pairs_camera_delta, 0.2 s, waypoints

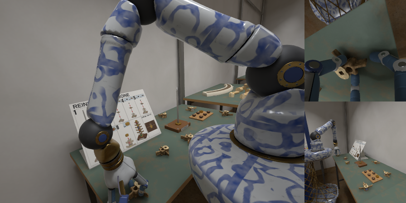R -63 287 434, 27 85 45, -95 16 26, 46, tips 0 -27 146, 34 19 146, -23 13 147. Base. Camera 1168, -8 -96 -26

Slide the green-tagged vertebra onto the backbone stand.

position x=+0 y=+1 z=+0 rotation rx=+0.2 ry=-0.4 rz=-0.3 grip=-10 thumb thumb_x=+0 thumb_y=+8 thumb_z=+0 index index_x=+1 index_y=+0 index_z=+1 middle middle_x=+8 middle_y=-4 middle_z=+0 | base forward=+0 left=+0 turn_left=+0.0
